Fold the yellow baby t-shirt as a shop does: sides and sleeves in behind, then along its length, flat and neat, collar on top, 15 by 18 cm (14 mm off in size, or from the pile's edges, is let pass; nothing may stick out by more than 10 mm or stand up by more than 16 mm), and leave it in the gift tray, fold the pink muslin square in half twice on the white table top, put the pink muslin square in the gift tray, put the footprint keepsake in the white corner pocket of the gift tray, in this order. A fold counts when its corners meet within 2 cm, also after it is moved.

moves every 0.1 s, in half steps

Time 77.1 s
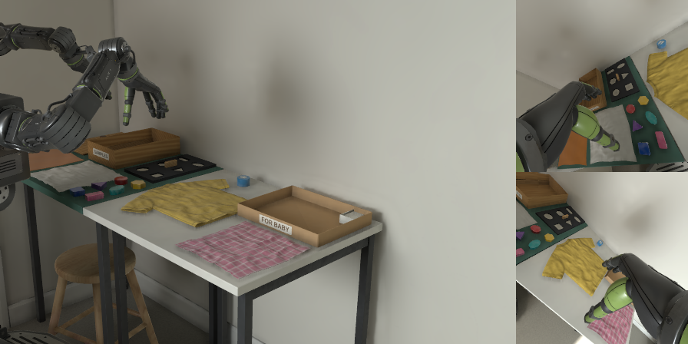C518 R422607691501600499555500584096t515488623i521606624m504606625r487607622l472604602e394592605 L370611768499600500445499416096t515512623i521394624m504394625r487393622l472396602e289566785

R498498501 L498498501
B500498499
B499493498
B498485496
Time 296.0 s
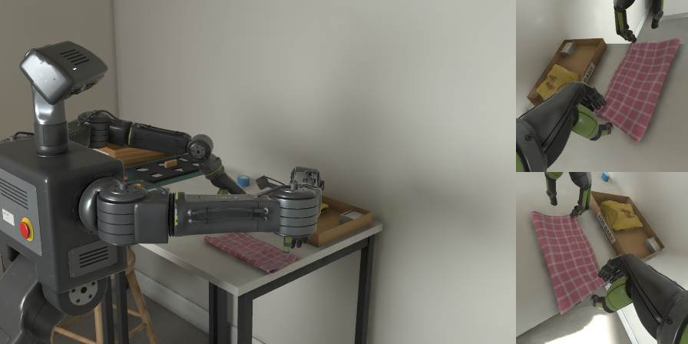C518 R525675634488598487511514598039t515520624i521574625m504574626r487574621l473576609e520615541 L483676675488599488402486488038t515480625i521427626m504427625r487426622l472424609e390613681

R493478504504482500500 L496480498500520496500
R491480508506478501500 L493482497500522496500
R490482514506476501500 L491482496502524496500
R484482519504476500500 L488484496502524496500e492498503
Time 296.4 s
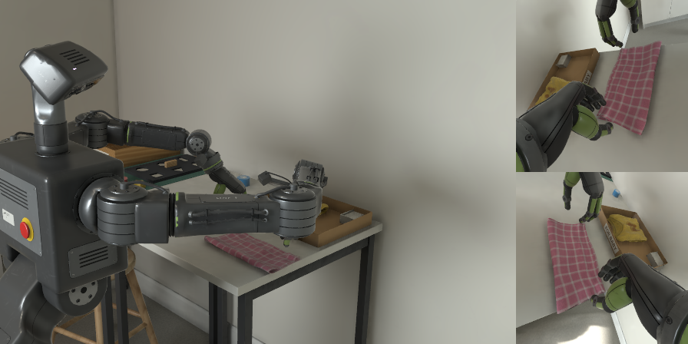C518 R523671636490599489493510599039t515520624i521574625m504574626r487574621l473576609e520616543 L482672674489599491401490506038t515480625i521427626m504427625r487426622l472424609e388614681

R480480524504476500500 L487484494501524494500
R478480530504476500500 L484484493501524494500
R475484532506476501500 L483486492501524494500
R473482536506476501500 L481482493501524494500
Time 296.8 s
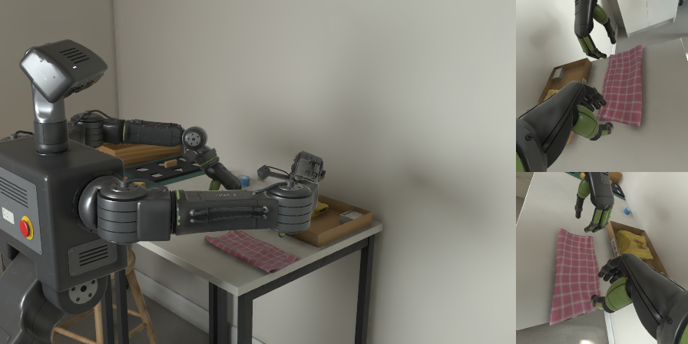C518 R518667643491599491475507597039t515520624i521574625m504574626r487574621l473576609e518616550 L479669673492600494403494524038t515480625i521427626m504427625r487426622l472424609e385614682

R472484538506476501500 L480484491500524496500
R470486542504476500500 L480486491500524496500
R468488543504478500500 L479490492502522496500
R468486543506480501500e476494552 L479490492502520496500
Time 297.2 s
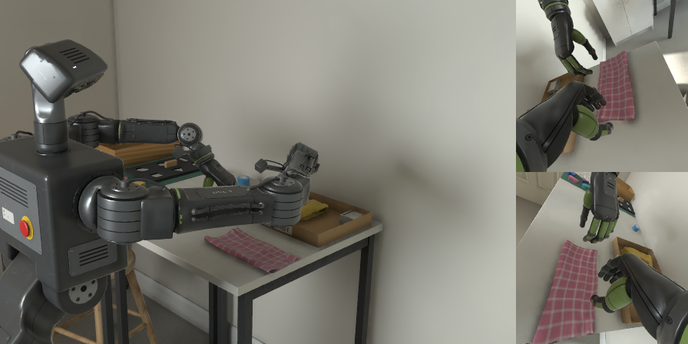C518 R512665653492599492458504591039t515520624i521574625m504574626r487574621l473576609e514617561 L475667672495600496409497540038t515480625i521427626m504427625r487426622l472424609e382615683

R470488542504480500500e472496553 L479490489500520496500
R470488542504482500500e469500559 L479490489500520496500
R469492541504484500500 L480492491501518497500
R473494536504484500500 L483494492501514497500
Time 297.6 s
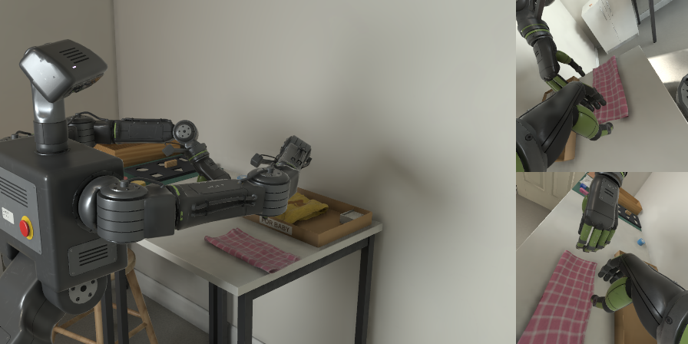C518 R506663661493600494448501585039t515520624i521574625m504574626r487574621l473576609e508616573 L472665670497600497414499552038t515480625i521427626m504427625r487426622l472424609e379616684

R477494531503486501500 L484494493501512497500
R486496518 L490496495502508499500
R493496504
hold
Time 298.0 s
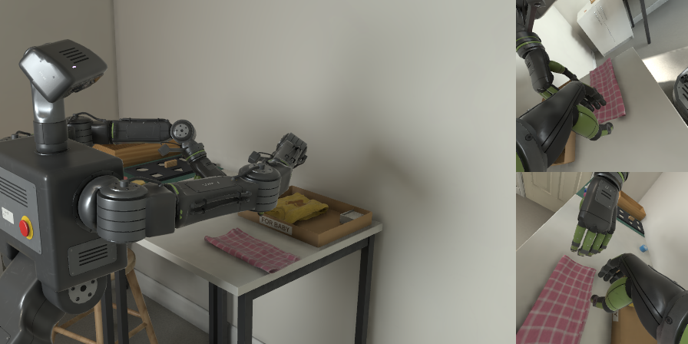C518 R503663666493600494442501582039t515520624i521574625m504574626r487574621l473576609e503617579 L469665670498600497418500557038t515480625i521427626m504427625r487426622l472424609e377616684

L501496497500500500500
hold
hold
R501498497 L501498497
hold
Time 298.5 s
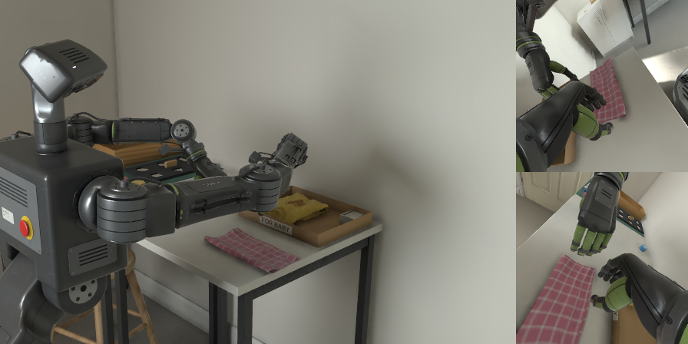C518 R503662666493600494443501582039t515520624i521574625m504574626r487574621l473576609e503616579 L470665670498600497418500557038t515480625i521427626m504427625r487426622l472424609e377616684

R501498497
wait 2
R498498497
R497498495 L497498495 B501500500
R495498491 L495498491 B503500500
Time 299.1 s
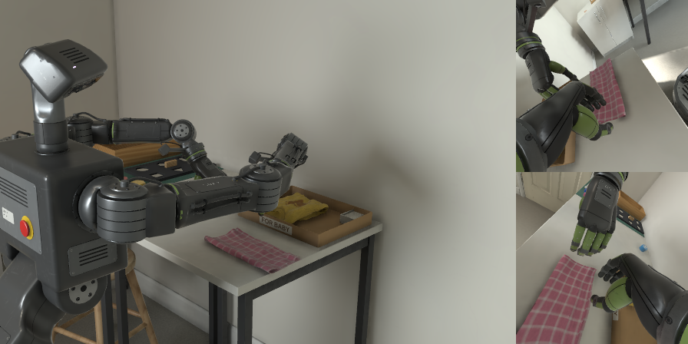C518 R503662666493600494443501582039t515520624i521574625m504574626r487574621l473576609e504617579 L470665669498600497418500557038t515480625i521427626m504427625r487426622l472424609e377616684

R494498490 L494498490 B505500500
R491498489 L491498489 B507500500
R489498486 L487498487 B509501500
R487496482 L485498483e485492502 B510501499
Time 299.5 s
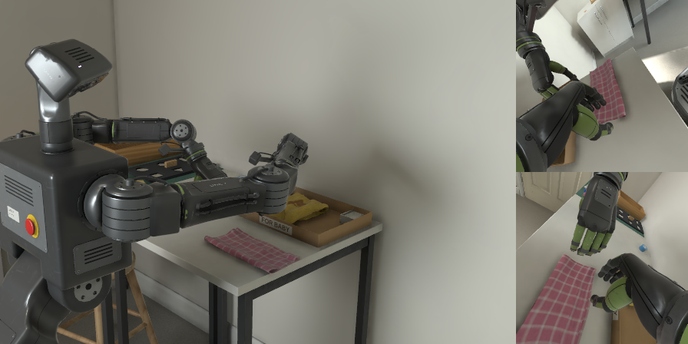C518 R503663666493600495443500582039t515520624i521574625m504574626r487574621l473576609e508617578 L470665669498600497418500557038t515480625i521427626m504427625r487426622l472424609e377616687

R483496480 L484498482 B512501499
R481496477 L482496478 B513500500
R481498477 L481498477 B514500500
R480498475500498500500 L480498475 B515501499
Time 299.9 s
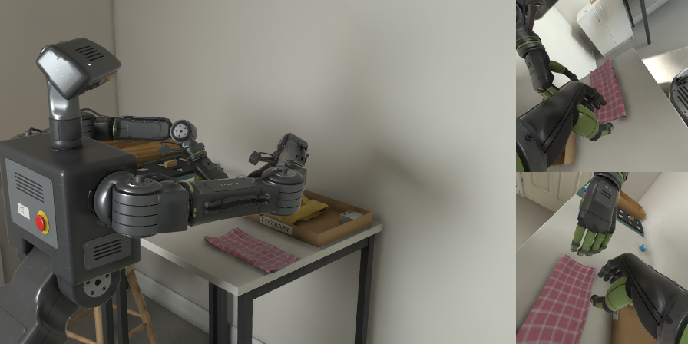C518 R504662666493600495443500582039t515520624i521574625m504574626r487574621l473576609e515617576 L470665669498600497418500557038t515480625i521427626m504427625r487426622l472424609e377615691

R480496475e513494480 L477498474 B516501499
R478498476 L478498476 B516501500
R476496477 L478498476 B516501500
R477496474 L478496476e482490502 B515501499
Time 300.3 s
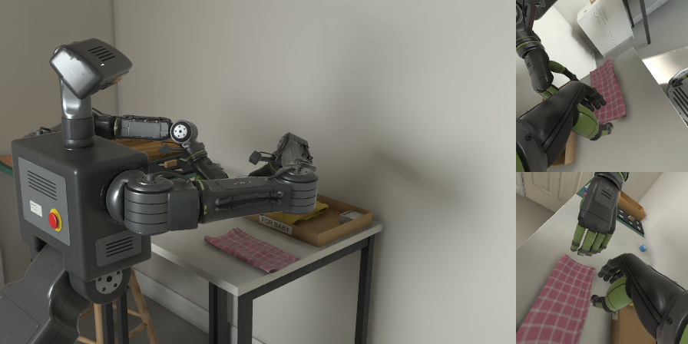C518 R503662666493600495442500582039t515520624i521574625m504574626r487574621l473576609e523616576 L470665669498600497418500557038t515480625i521427626m504427625r487426622l472424609e378615697

R480498475 L478498476 B515501499
R481498477 L480498475 B514501500
R480496479 L482498478 B513500500
R481496481 L484498482 B512500500
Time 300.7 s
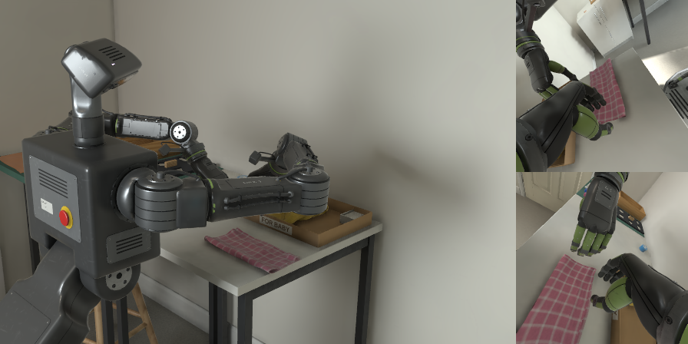C518 R503663666493600495442500582039t515520624i521574625m504574626r487574621l473576609e529617576 L470665669498600497418500557038t515480625i521427626m504427625r487426622l472424609e379614702

R486496481 L484498482 B511501500
R488498484 L488498484 B510501499
R488498489 L490498487 B508500499
R492498491 L492498491 B505500500
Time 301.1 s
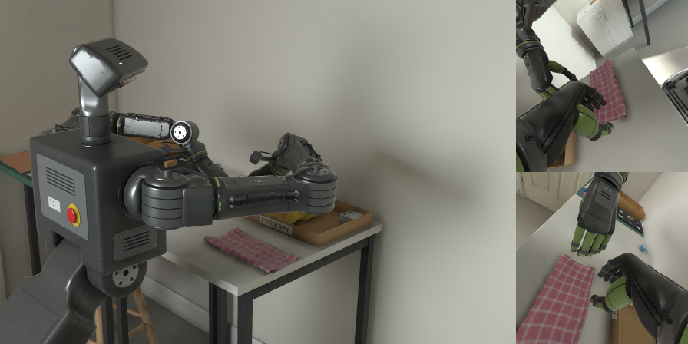C518 R504662666493600495442500582039t515520624i521574625m504574626r487574621l473576609e533616576 L470665669498600497418500557038t515480625i521427626m504427625r487426622l472424609e380614705

R495498491 L495498491 B503500500
hold
hold
L500498500
hold
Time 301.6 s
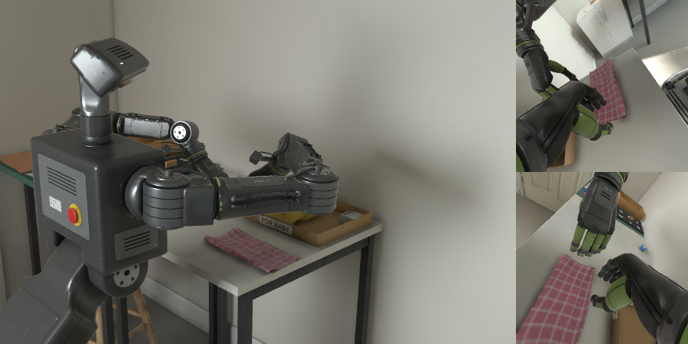C518 R504662666493600495442500582039t515520624i521574625m504574626r487574621l473576609e534616576 L470665669498600497418500557038t515480625i521427626m504427625r487426622l472424609e380614706

hold
R490498504500498500500 L501500494502502499500t500501500i500499500m500499500l500499500
R479500508 L501500490502504499500
R472502512500496500500 L502502487502506499500
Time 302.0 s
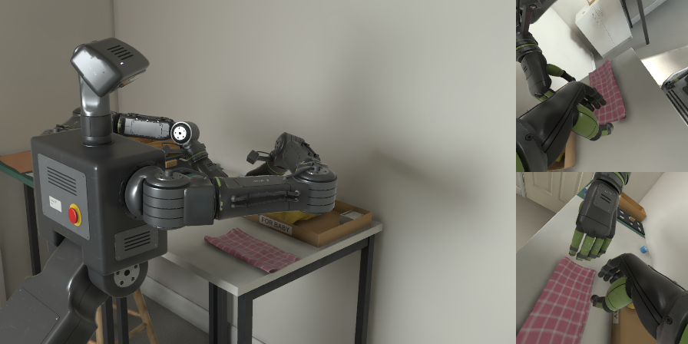C518 R501663667493600494442500581039t515520624i521574625m504574626r487574621l473576609e533617578 L470665668498600498419500559039t515480624i521426626m504426625r487426622l472424609e381614706

R469502515500494500500 L503502486503508498500
R467504518500494500500 L502504485502508496500
R465506519500494500500 L504506483502508496500
R464508518501494502500 L504506483505510497500
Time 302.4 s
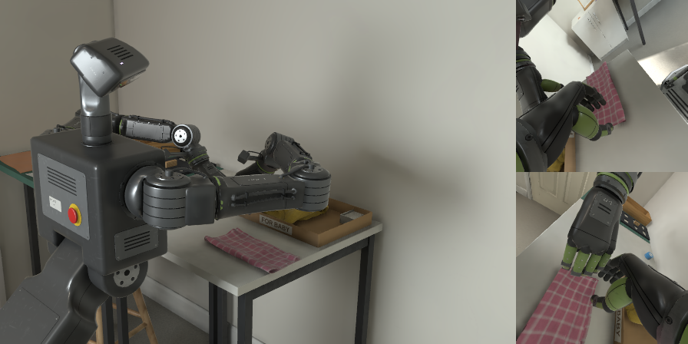C518 R494664672493600494438501578039t515520624i521574625m504574626r487574621l473576609e531618583 L471667665501600500423500564039t515480624i521426626m504426625r487426622l472424609e382615706

R466508517501494502500 L502508485505510497500
R471510513500492500500 L502510487505510497500
R476512510500492500500 L503510489504512495500
R483514506501492502500 L501510490504512495500
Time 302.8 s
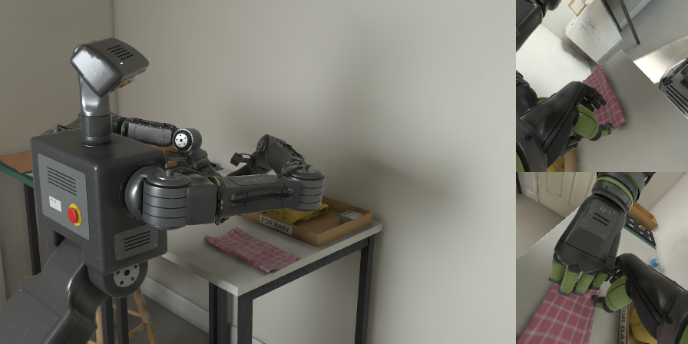C518 R488667675493600493433500575039t515520624i521574625m504574626r487574621l473576609e528620589 L472669663504600503429500570039t515480624i521426626m504426625r487426622l472424609e384616706

R490514504501494502500 L500512493503510498500
R496514500500496500500e495502508 L500514496502506499500
R499514498 L501514497
R499516498 L499512498
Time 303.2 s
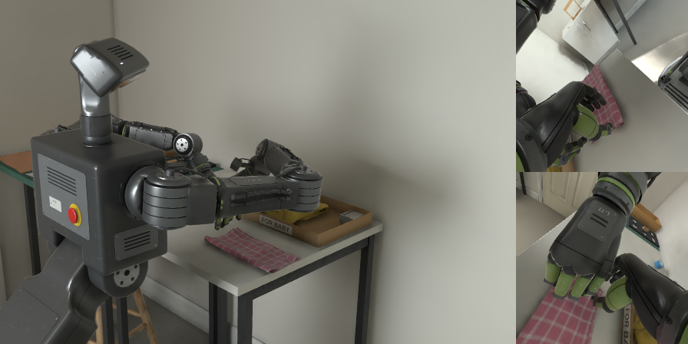C518 R487670675493599493431500573039t515520624i521574625m504574626r487574621l473576609e527621590 L472672663505600504432500573039t515480624i521426626m504426625r487426622l472424609e385618705

R499518498 L499512498
R501516497 L499514498
R501516497 L499514498
R501514497 L501512497
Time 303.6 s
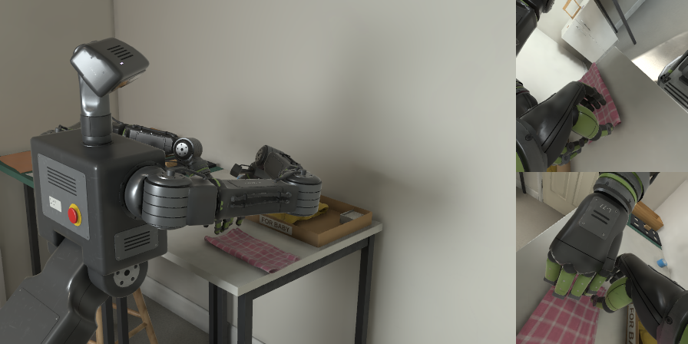C518 R487675675493599493431500573039t515520624i521574625m504574626r487574621l473576609e526624590 L472676663505600504431500573039t515480624i521426626m504426625r487426622l472424609e385620705

R499510498 L501508497
R499504498
hold
L499498498
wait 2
R499500498 L499500498
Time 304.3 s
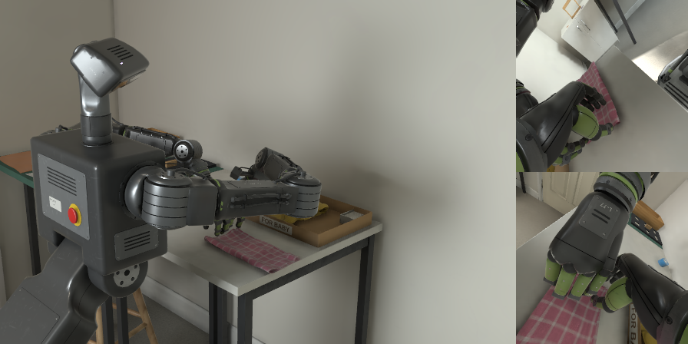C518 R487676675493599493431500573039t515520624i521574625m504574626r487574621l473576609e526625590 L472677663505600504431500573039t515480624i521426626m504426625r487426622l472424609e385621705

R499502498 L500502500
R499504498 L500506500
R501508497 L499508498
R501512497 L499510498499500498500
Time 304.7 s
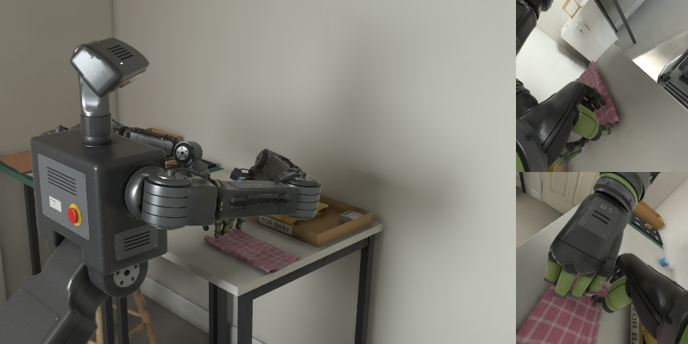C518 R487678675493599493431500573039t515520624i521574625m504574626r487574621l473576609e526625590 L472678663505600504431500573039t515480624i521426626m504426625r487426622l472424609e385621705

R499512498 L500512500
R499512498 L500512500497500499500
R499514498502500499500 L499514498
R499514498 L499514498
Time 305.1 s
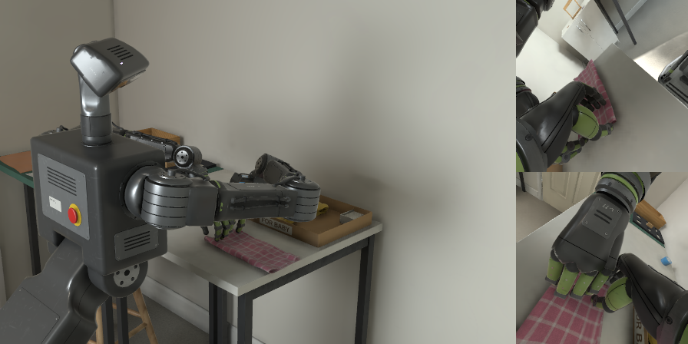C518 R487681675493600493431500573039t515520624i521574625m504574626r487574621l473576609e526627590 L472681663506600502431502573039t515480624i521426626m504426625r487426622l472424609e384623705

R499514498 L499512498499500498500e502502499
R499512498 L499510498
R499508498502500499500 L500508500
R501504497 L500506500498500501500
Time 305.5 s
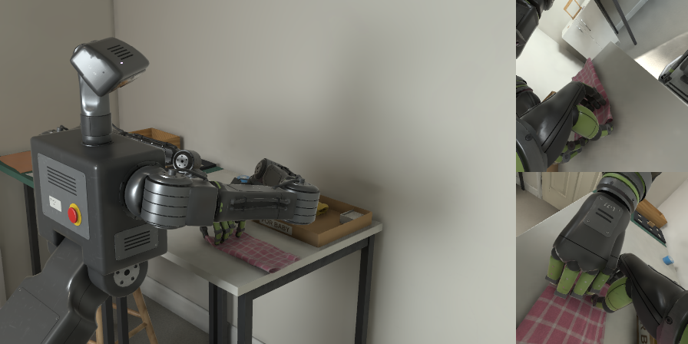C518 R487684676493600494431500573039t515520624i521574625m504574626r487574621l473576609e525629590 L472684663506600502431503573039t515480624i521426626m504426625r487426622l472424609e384624705

R501502497 L499504498
hold
R499500498
hold
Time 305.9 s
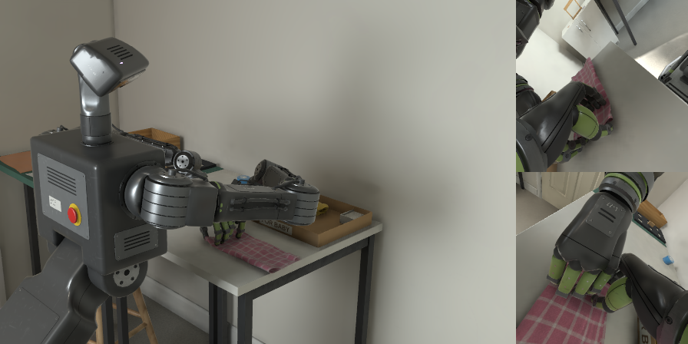C518 R487685675493600494431500573039t515520624i521574625m504574626r487574621l473576609e525629590 L472684663506600501431503573039t515480624i521426626m504426625r487426622l472424609e384624705

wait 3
R499500498
hold
R501502497
Rt500501500
hold
hold
R502502496t500505500i500496500m500494500r500495500l500495500 L502502496t500495500i500506500m500505500r500505500l500506500
R503502493 L503502493
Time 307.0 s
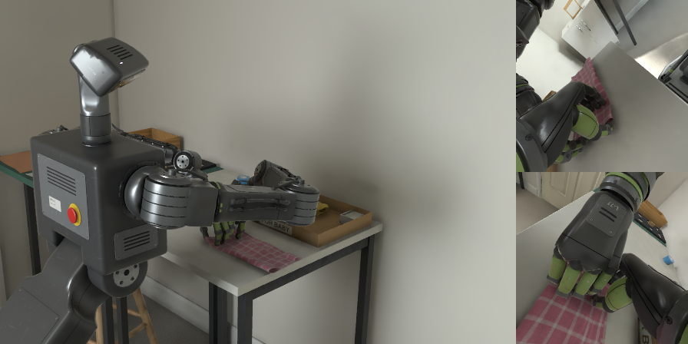C518 R487685675494600494431500573037t515521624i521573625m504573626r487573621l473574609e525629590 L472684663506600501431503573038t515481625i521427626m504427625r487427622l472425609e384624705

R505502492t500505500i500496500m500494500r500495500l500495500 L503502493i500506500m500505500r500505500l500506500
R505502492t500505500i500496500m500494500r500495500l500495500 L505502492t500494500i500507500m500505500r500505500l500505500
R505502492i500496500m500494500l500495500 L505502492i500507500m500505500r500505500l500505500
R505502492t500505500i500496500m500494500r500495500l500495500 L504502491t500494500i500507500m500505500r500505500l500505500
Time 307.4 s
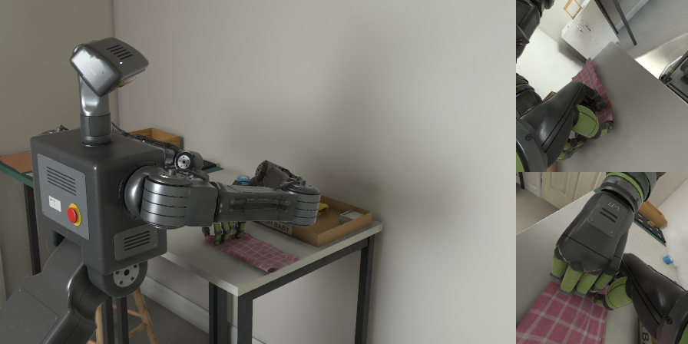C518 R488685675494600494431500572025t515526625i521567625m504565626r487566621l473567609e526629589 L473684663506600501431503573027t515477625i521436626m504434625r487434622l472433609e386624705

R505502492t500505500i500496500m500494500r500495500l500495500 L502502492t500493500i500507500m500505500r500505500l500505500
R505502492t500505500i500496500m500494500r500495500l500495500 L502502492t501493500i500507500m500505500r500505500l501505500
R505502492t499505500i500495500m500494500r500495500l500495500 L505502492t501492499i500508499m500506499r500505500l501505500
R505502492t499505500i500495500m500494500r500495500l500495500 L505502492t501492499i500508499m500506500r500505500l500505500
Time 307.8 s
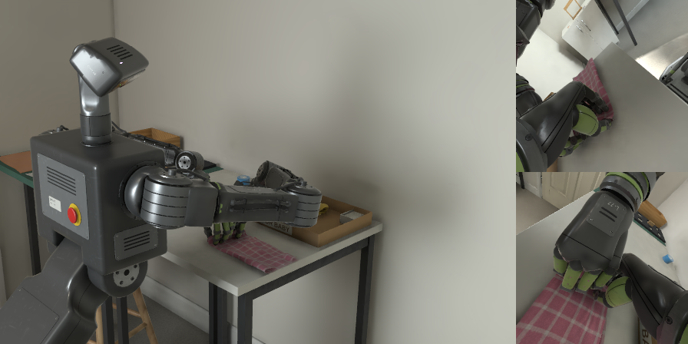C518 R488685674493600494431500573013t516532625i521562625m504558626r487560621l472561609e526630588 L474684662506600501431503573014t515471625i521444626m504441625r487440622l473439609e387625705

R506502491t499505500i500495500m500494500r500495500l500495500 L502502492t500493499i500507499m500505500r500505500l500505500
R506502491t500506500i500495500m500494500r500495500l500495500 L502502492t501494500i500506499m500505500r500505500l500505500
R505502492t500506500i500495500m500494500r500495500l500495500 L504502491t501494500i500506499m500505500r500506500l500505500
R505502492t500506500i500495500m500494500r500495500l500495500 Lt501493500m500505500r500506500l500505500
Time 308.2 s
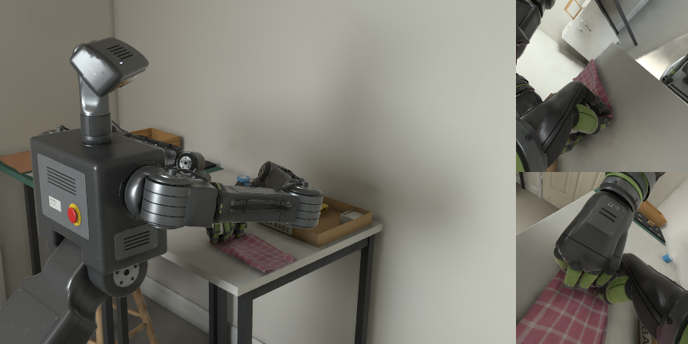C518 R489685673493600494431499572002t516537625i521557626m504551626r487554622l472555609e527630587 L475684661506600501431503573003t514467625i522451625m504447625r487447622l472445609e388625705

R505502492t499507499i500494499r500495500l500495500 L501502494t501491499m500505500r500506500l500505500
Rt499505499i500493499r500495500l500496500 Lt501494498i499502499m500501499l500504500
Rt500504498i500492498m501497498 Lt502485495i499506497m500503498
Ri500492498 Lt503477492i498510496m501505497
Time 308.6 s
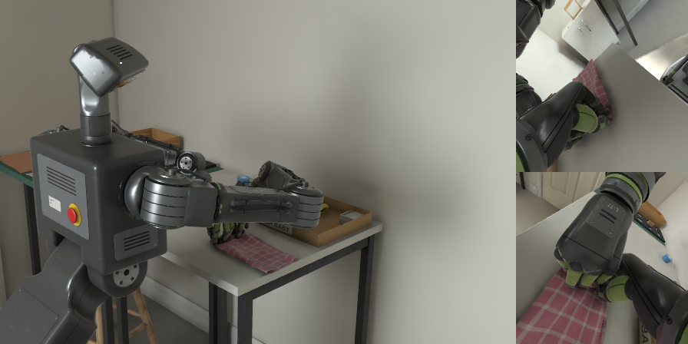C518 R489684672493600495431499572001t515536626i521554626m504550627r487548622l472549609e527630587 L475684660506600501431503573000t513466625i521453625m504450625r487452622l472451609e388625705

Rt500511497i500495498m501495498 Lt504472490i498512495m501506498
Rt501520494i499492497m500493497 Lm501505498
Rt502527490i498488495m500491496
Rt502528489i498486494m501491495 Li501514494
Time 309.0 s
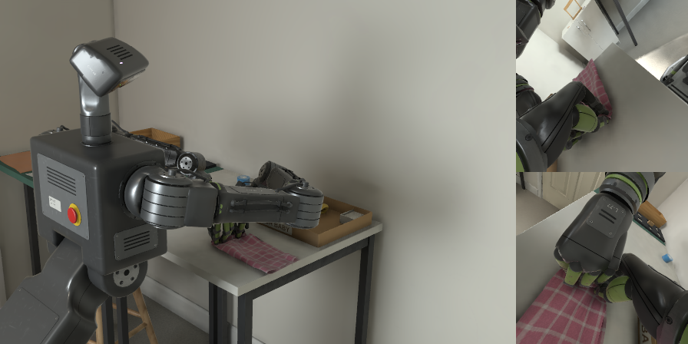C518 R489684672493600494431499572000t515537626i521554626m503550627r487547622l472549609e527630587 L475684660506600501431503573000t511464625i518451625m505451625r487453622l472451609e388625705

hold
hold
R501500497 L498498497
R501496497 L498494497
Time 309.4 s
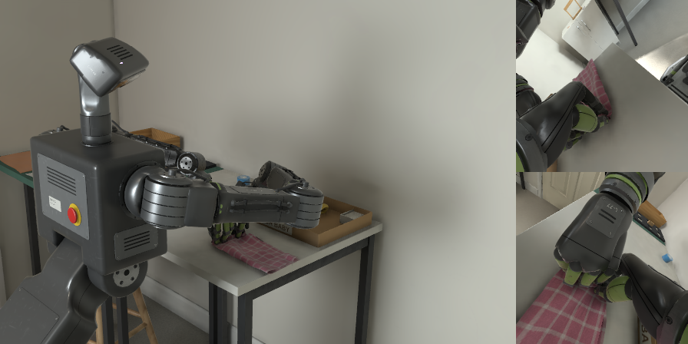C518 R490684672493600494431500573000t516538625i519555626m504550627r487547622l472549609e527629587 L475684660506600501431503573000t511464625i517450625m505451625r487452622l472451609e388625705

R499492498e500490504 L499490498
R500486500 L497486499
R497484499 L497484499
R496482500 L497484499m500506497
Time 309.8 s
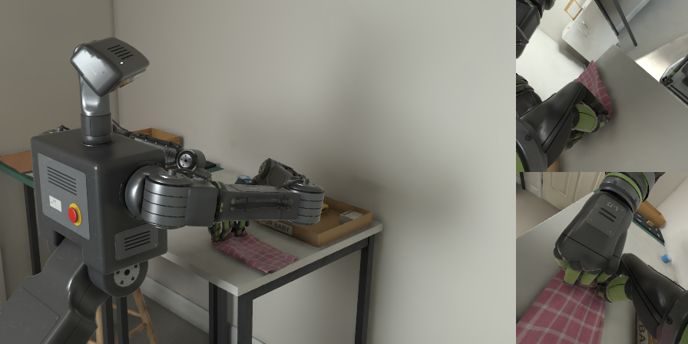C518 R490683673493600494431500573000t516538625i519555626m504550627r487547622l472549609e527628587 L475683660506600501431503573000t511463625i517450625m505451625r487452622l472451609e388624705

R495482503 L497482502
R493484504 L495482503503500501500
R493484504 L493484504
R491482505 L491484505501500502500
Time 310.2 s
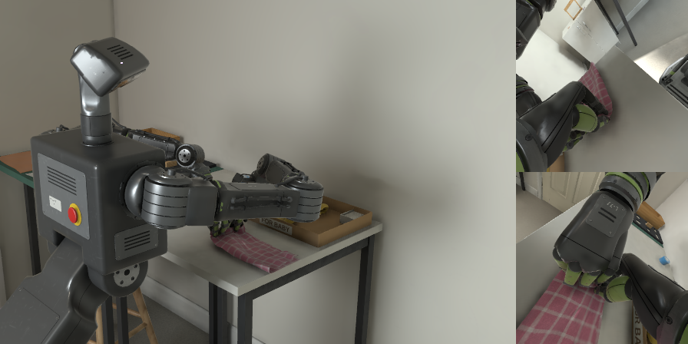C518 R488679674493600494431500573000t516538625i519555626m504550627r487547622l472549609e527626588 L474679662506600502431502573000t511463625i517450625m504451625r487452622l472451609e386622705

R491482508 L491482505501500502500
R493482507 L492482503
R495482503 L494482501502500503500
R496482500 L497482499
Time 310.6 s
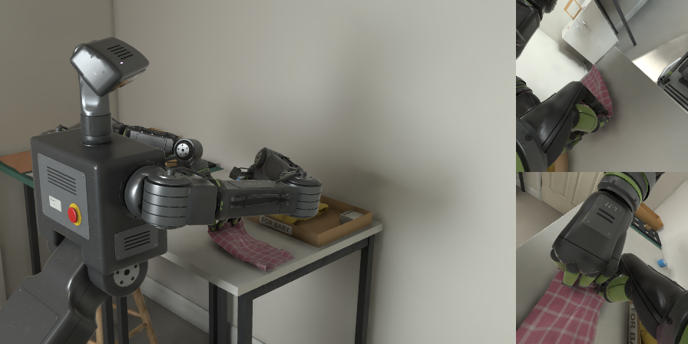C518 R487676675493600494431500573000t516538625i519555626m504550627r487547622l472549609e526624590 L472675663504600503431501573000t511463625i517450625m504451625r487452622l472451609e385620705

R497482499 L501482497
R499482498 L501482497
R499482498 L499484498
R499482498 L499484498502500499500
